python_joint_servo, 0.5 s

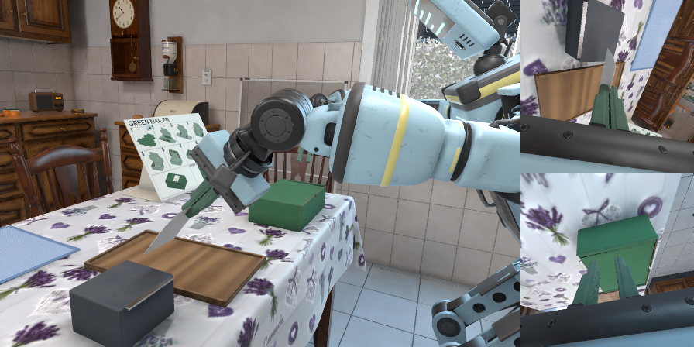R joints 115 37 -84 78 -73 72 -48, 615 -149 148, 4 49 -87, -100 8 0, 22. L joints 101 78 -63 75 -87 53 -102, 614 604 204, 70 -8 -71, 71 -7 70, 0. Torso joints 369. Base. Camera 334 1073 394, 33 -91 -24, -94 -35 3
right.servo_j([2.012, 0.644, -1.459, 1.358, -1.273, 1.260, -0.833])
right.gripper.move(0.022)
left.servo_j([1.756, 1.360, -1.096, 1.317, -1.512, 0.930, -1.787])
left.gripper.move(0.000)
torso.move(0.369)
base.move(0.000, 0.000, 0.000)

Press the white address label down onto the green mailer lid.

left.servo_j([1.736, 1.361, -1.099, 1.760, -1.838, 0.951, -1.237])
